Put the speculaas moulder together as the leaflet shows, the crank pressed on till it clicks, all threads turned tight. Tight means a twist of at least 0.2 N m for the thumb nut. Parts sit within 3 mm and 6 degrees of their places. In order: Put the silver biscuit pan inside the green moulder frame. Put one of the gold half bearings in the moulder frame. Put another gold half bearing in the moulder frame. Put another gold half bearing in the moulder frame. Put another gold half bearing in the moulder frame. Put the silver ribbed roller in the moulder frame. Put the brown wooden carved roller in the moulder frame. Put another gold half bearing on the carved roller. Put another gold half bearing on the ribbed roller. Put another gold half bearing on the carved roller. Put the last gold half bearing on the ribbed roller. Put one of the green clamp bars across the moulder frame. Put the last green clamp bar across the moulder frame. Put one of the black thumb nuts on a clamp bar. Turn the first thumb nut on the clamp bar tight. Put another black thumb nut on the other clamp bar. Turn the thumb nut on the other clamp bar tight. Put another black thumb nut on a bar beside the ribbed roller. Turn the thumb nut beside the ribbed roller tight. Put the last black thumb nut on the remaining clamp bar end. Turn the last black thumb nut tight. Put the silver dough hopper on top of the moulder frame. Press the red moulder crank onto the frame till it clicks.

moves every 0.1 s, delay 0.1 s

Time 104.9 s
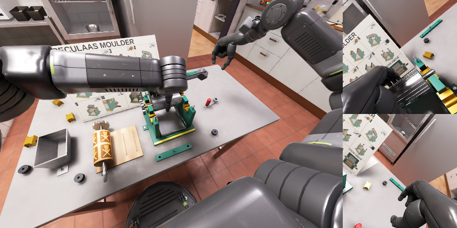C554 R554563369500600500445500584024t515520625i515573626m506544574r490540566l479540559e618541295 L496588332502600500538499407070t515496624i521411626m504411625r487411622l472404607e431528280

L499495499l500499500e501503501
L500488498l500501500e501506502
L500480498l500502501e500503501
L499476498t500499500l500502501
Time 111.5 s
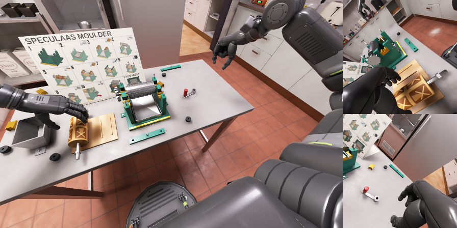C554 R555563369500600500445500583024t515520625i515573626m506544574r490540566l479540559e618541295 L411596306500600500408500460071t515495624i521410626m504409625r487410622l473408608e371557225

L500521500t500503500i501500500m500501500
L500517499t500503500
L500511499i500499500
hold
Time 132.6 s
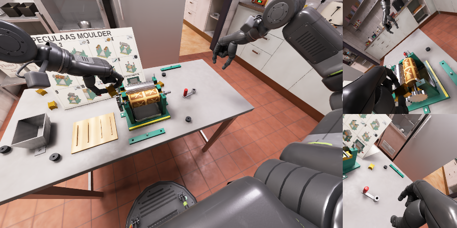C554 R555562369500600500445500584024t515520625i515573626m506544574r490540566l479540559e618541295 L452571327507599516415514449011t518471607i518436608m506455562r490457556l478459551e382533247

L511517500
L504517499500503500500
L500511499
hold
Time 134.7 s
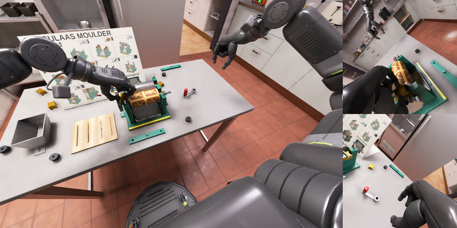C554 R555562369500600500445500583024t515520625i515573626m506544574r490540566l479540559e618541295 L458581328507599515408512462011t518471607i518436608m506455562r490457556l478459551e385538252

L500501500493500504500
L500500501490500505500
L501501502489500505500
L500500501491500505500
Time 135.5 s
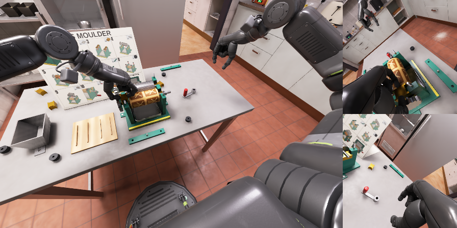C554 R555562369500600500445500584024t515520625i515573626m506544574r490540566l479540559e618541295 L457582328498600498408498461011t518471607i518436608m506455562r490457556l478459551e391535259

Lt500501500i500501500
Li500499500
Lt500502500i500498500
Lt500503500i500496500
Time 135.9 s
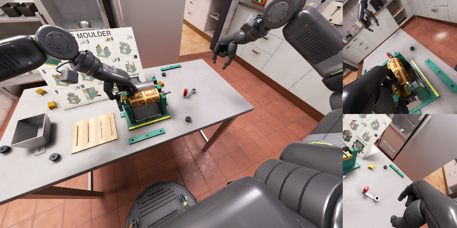C554 R555562369500600500445500583024t515520625i515573626m506544574r490540566l479540559e618541295 L457582329498600498408498461012t518472607i518436608m506455562r490457556l478459551e391535259

Lt500503500i500496500
Li500495500
hold
L500496499
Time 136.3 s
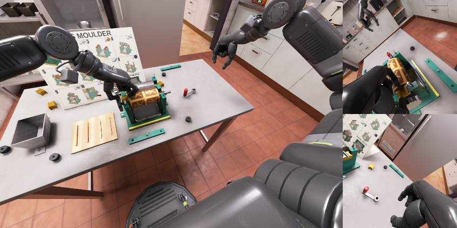C554 R555562369500600500445500583024t515520625i515573626m506544574r490540566l479540559e618541295 L457582329498600498408498461018t518475607i518431608m506455562r490457556l478459551e391535259

L500491499i499498501
L500487499i499500500m500501503r500501502l500501502
L499487498t499500500m500501506r500503503l501503503
L499490498r500501505l500501505
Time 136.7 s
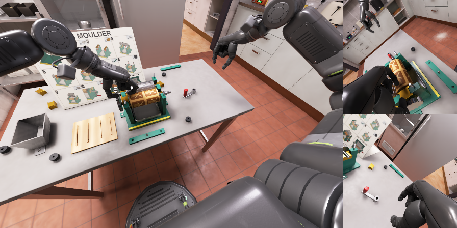C554 R555562369500600500445500584024t515520625i515573626m506544574r490540566l479540559e618541295 L458579329498600498408498461019t518476607i517429608m506455564r490458557l478459552e391534259

L499494499i500501500m500500506r500501503l500501503
Lm500500505l500500502
Lm500501505r500500502l501500502
Lr500500502
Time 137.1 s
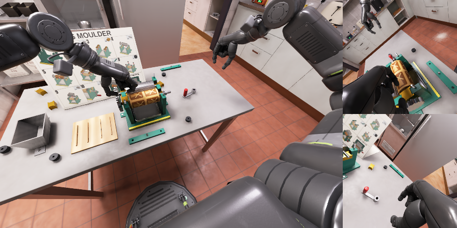C554 R555562369500600500445500584024t515520625i515573626m506544574r490540566l479540559e618541295 L457577329498600498408498461018t517476607i517430608m506456572r490459561l478461556e391533259

L499497499r500500502
L499488499r500500502l500500502e502491499
L500478498r500500502
L500474498r500500502l500500502
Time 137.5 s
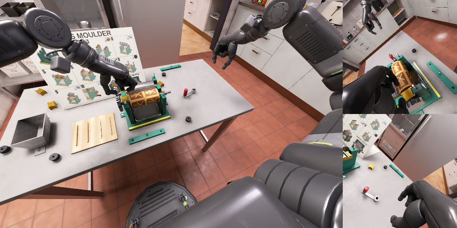C554 R555562369500600500445500584024t515520625i515573626m506544574r490540566l479540559e618541295 L457574329498600499408498461017t517476607i517430608m506457574r490459564l479461558e392532259

L500477498
L499486499r500501501
hold
hold
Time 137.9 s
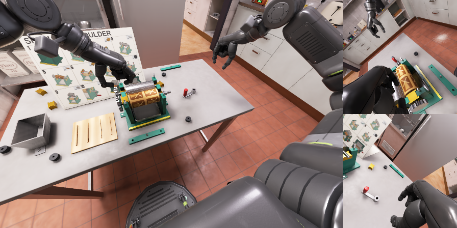C554 R555562369500600500445500584024t515520625i515573626m506544574r490540566l479540559e618541295 L457567329498600498408498461017t517476607i517430608m506457574r490460566l479461560e393528258

hold
B503497500
B510487500
B519474500
L503501504499500500500 B526465500
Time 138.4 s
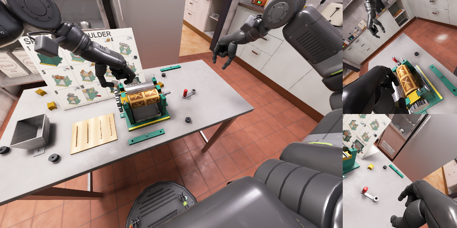C553 R555562369500600500445500583024t515520625i515573626m506544574r490540566l479540559e619541297 L458567329498600499408498461017t517476607i517430608m506457574r490460566l479461560e394529260

B529462500
B526465500
B518475500
B508489500
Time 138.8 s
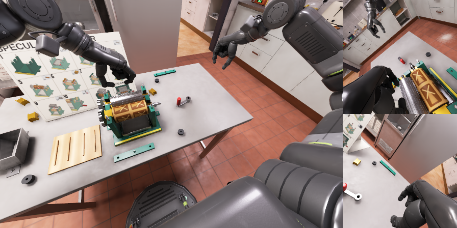C554 R555563369500600499445500584024t515520625i515573626m506544574r490540566l479540559e617540294 L458567329498600497408497461017t517476607i517430608m506457574r490460566l479461560e392528257

hold
hold
hold
hold
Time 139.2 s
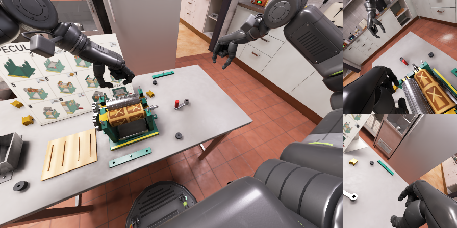C554 R554561368500600501445500583024t515520625i515573626m506544574r490540566l479540559e618541295 L457566328499600499408498461017t517476607i517430608m506457574r490460566l479461560e392528258

hold
hold
hold
hold
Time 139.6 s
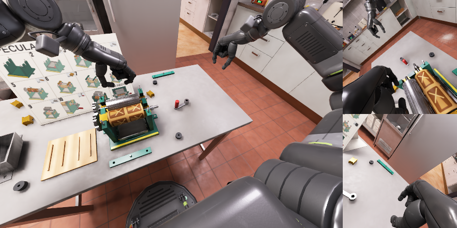C554 R555563369500600500445500584024t515520625i515573626m506544574r490540566l479540559e618541295 L458567329498600498408498461017t517476607i517430608m506457574r490460566l479461560e393528258

hold
hold
hold
Rt500498500i499504500
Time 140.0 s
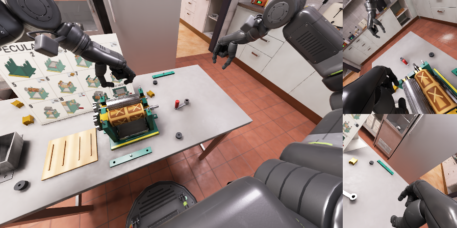C554 R555562369500600500445500584024t515520625i515573626m506544574r490540566l479540559e618541295 L458567329498600498408498461017t517476607i517430608m506457574r490460566l479461560e393528259

R499498498t500488501i499514501
Rt500477501i500524500
Rt501472499i501526498
Rt501480497i501517497
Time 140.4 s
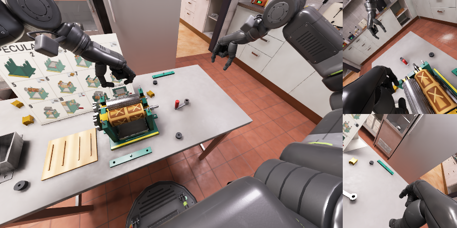C554 R554562369500600500445500584043t514508626i514588627m506544574r490540566l479540559e618541295 L458567329498600498408498461017t517476607i517430608m506457574r490460566l479461560e393528259

hold
hold
hold
R488504499500493500500t500506501i500498501 L498489498
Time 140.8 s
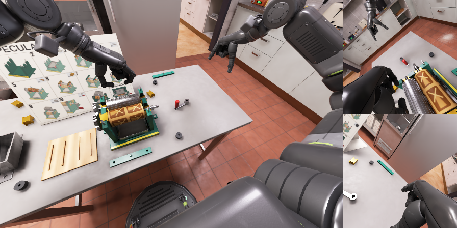C554 R554562369500600500445500584071t515489623i515605624m506544574r490540566l479540559e618541295 L458567329498600498408498461017t517476607i517430608m506457574r490460566l479461560e393528259

R476511499500485500500t500512501i500493501 L495480497500499500500
R464517499500477500500t500514500i500489501 L485478493500491500500
R459520499500474500500t500512495i500487499 L473486489500482500500
R454521499501472500500t500511489i500487491 L462493484501476500500e474489463
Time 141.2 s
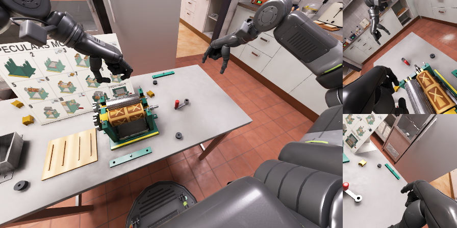C554 R546567369500600500431500572056t516500624i515597625m506544574r490540566l479540559e615539298 L455562328498600498410498457017t517476607i517430608m506457574r490460566l479461560e392526257

R454521498501471500500t500512484i500487484 L458499482501474500500e474492460
R455522498500471501500t500508489i501489485 L457500482501473500500e476492457
R455523499500471501500t500505493i500497493 L456501482500473500500
R455522500500471501500t500502498i500499499 L457500482500473500500
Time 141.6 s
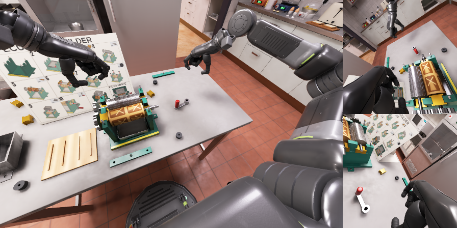C554 R528576368500600500408501539032t516515609i516579610m506544574r490540566l479540559e607537308 L440560321499600498430498428017t517476607i517430608m506457574r490460566l479461560e382522241

R455522500500471500500t500502500i500499500r500500499e459501530 L457501482501473500500
R454522499501471500500t500500499i500499498r500500499 L456501482501472500500
R453522499501470500500t500501500i500499500 L455501481500472500500e490499464
R454523499501471500500t500504499i500497499m500500498r500500498l500500499 L456501481500473500500e492500466
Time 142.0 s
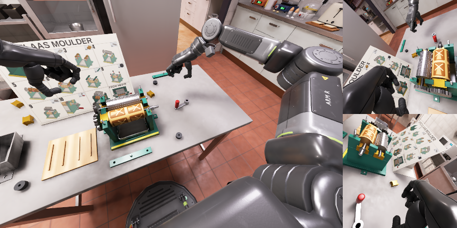C554 R510585369500600500400500499029t516517608i516577608m506544574r490540566l479540559e591538320 L422561315500600499462499407017t517476607i517430608m506457574r490460566l479461560e375522224

R454523499500471500500t500500499i500499499m500500501r500500501l500499501 L457500482500473501500
R455522499500471501500t500500499i500500499r500500501 L459501483500473501500
R455522500500470500500 L461501484500475500500
R457522500501472500500 L467500486501479500500
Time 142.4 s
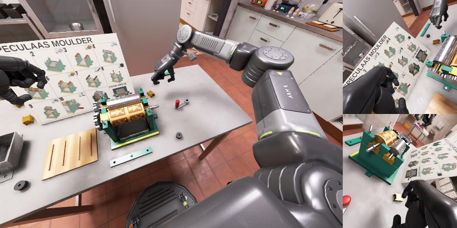C554 R492595369500600500408500460027t516518606i516576607m506544574r490540566l479539560e568544329 L405562308500600499499499400017t517476607i517430608m506457574r490460566l479461560e373523212

R461520499501475500500 L475500489500484500500
R474518499501483500500 L487500493500491501500
R487514499501490500500
R497509500
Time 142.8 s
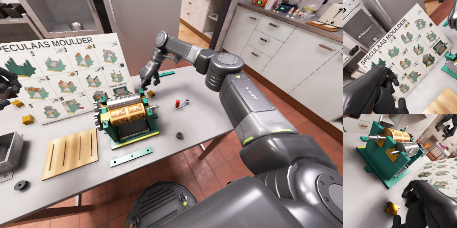C554 R477603368500600500428500431027t516518606i516576607m506544575r490540566l479539560e542550330 L394563303501600500523500403017t517476607i517430608m506457574r490460566l479461560e372525206

hold
L501498500
hold
hold
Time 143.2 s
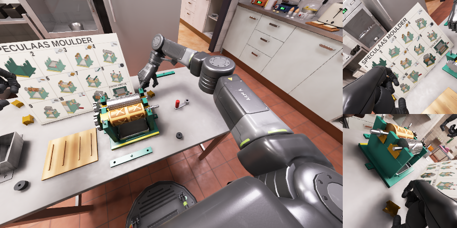C554 R475606369500600500430501429027t516518606i516576607m506544575r490540566l479539560e538552330 L394562303500600500523500403017t517476607i517430608m506457574r490460566l479461560e372525206

hold
hold
R503498500 L503499500
hold
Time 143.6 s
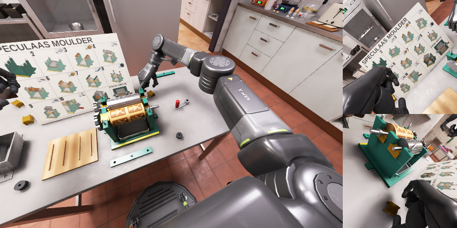C554 R475606369500600501430501429027t516518606i516576607m506544575r490540566l479539560e538552330 L394562303500600500523500403017t517476607i517430608m506457574r490460566l479461560e372525206

hold
L502498499
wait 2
R502508499499500501500t500502500e496502499
R502516499i500497500m500500499r500500499l500501499
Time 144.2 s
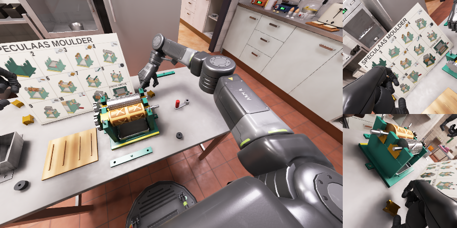C554 R476606369500600501430501429027t516518606i516576607m506544575r490540566l479539560e538552330 L395562303500600500523500403017t517476607i517430608m506457574r490460566l479461560e372525206

R502519499t500501500i500498500r499500500
R501515499t500501500r499500500
R501509499t501504499i501496499m500500498r500500499l501500499
Rt500499500i500499500m500499500r501500500l501500500
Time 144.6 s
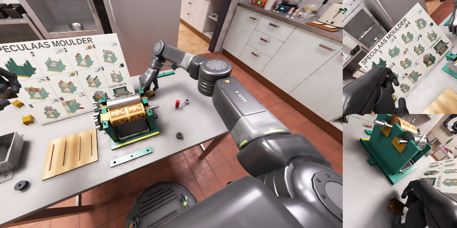C554 R476613369500600500430499429025t516520606i516574607m506544574r489540566l478540559e537555329 L395562303500600500523500403017t517476607i517430608m506457574r490460566l479461560e372525206

Rt500502500i500497500m500499500r501500499
Rt500499501i500501501m500500501r500500501
Rt500501500i500498500
Rt501503500i501495500
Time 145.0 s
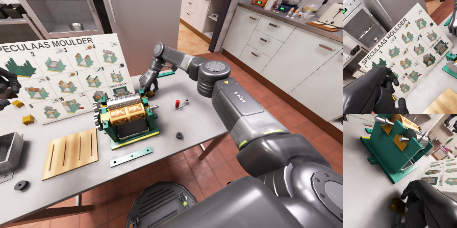C554 R476614369500600500430499429022t516521606i517572607m506543574r490540566l479539559e537555329 L395562303500600500523500403017t517476607i517430608m506457574r490460566l479461560e372525206

Rt501505500
Ri501496500
Rt500503500i500496500
Rt500502500i500496501
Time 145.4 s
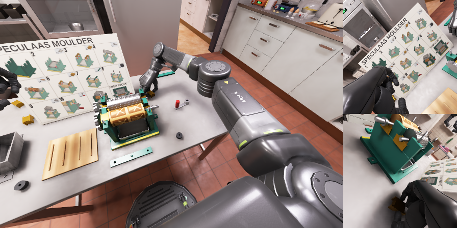C554 R476614369500600500430500429014t517526606i518566607m506544574r490540566l479540559e537555329 L395562303500600500523500403017t517476607i517430608m506457574r490460566l479461560e372525206

Rt500502500i500496501
Rt500499500i500499500
Rt500502499i500497498m500500499r500500499
Rt500505498i501495497m500500497r500500497l500500497
Rt501507497i502493496
Ri501493497m500500497r500500497
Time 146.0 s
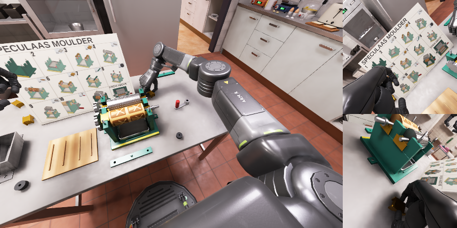C554 R476614369500600500430500429011t517528606i518564608m506544572r490540564l479540557e537555329 L395562303500600500523500403017t517476607i517430608m506457574r490460566l479461560e372525206

Rt500508497i501491496m500500497r500500497l501500498
Rt500507497m500500497l501501498
Rm500500497r500500497l500501498
Rm500500497l500500498
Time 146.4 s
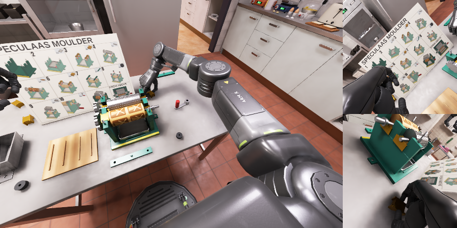C554 R476614369500600500430500429011t518528606i518564608m506544568r490540561l479540555e537555329 L395562303500600500523500403017t517476607i517430608m506457574r490460566l479461560e372525206

R501497499m500500497r500501497l500500498
R501487499
R501474499500501501500m500501497r500501498l500501498
R502459499500502501500
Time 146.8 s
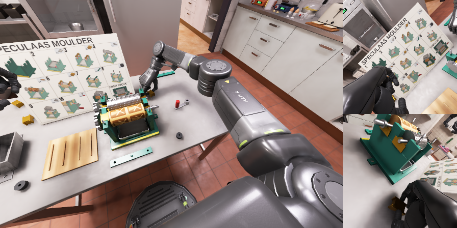C554 R476611369500600500430500429011t518528607i518564608m506544565r490541558l479540553e537555329 L395562303500600500523500403017t517476607i517430608m506457574r490460566l479461560e372525206

R502451498500502501500
R501445497500503501500r499501499l500501499e508472500
R501445493500503502500e512471500
R501446485501505503500e525472500
